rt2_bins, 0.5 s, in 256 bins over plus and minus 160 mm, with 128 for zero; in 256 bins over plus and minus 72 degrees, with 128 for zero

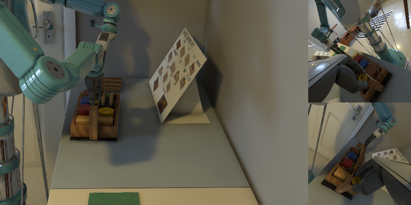R 329 12 159, -1 -1 -100, 20 98 -1, 18, tips 13 30 124, 23 65 125, 5 62 125. L 344 325 160, 0 0 -100, 29 96 0, 19, tips 17 -29 124, 25 -63 125, 6 -63 125. Base. Camera 389 -1411 800, 9 91 -41, 100 -8 5

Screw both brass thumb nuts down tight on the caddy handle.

0 128 127 129 129 128 48 246 128 128 128 128 128 128 128 128 128 128 128 128 127 129 48 244 128 128 128 128 128 128 128 128 128 128 128 128
